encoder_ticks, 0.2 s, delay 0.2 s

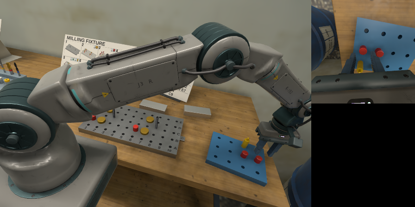R joints 64 65 2 55 -1 60 -68, 373 -607 81, 1 0 -100, -9 100 0, 36. Torso joints 591. Base. Camera -131 -283 552, 80 15 -58, 25 -96 9
2772,2788,2068,2675,2034,2726,1278,36,591,0,0,2048

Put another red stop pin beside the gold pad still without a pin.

2771,2821,2068,2671,2034,2695,1278,36,591,0,0,2048
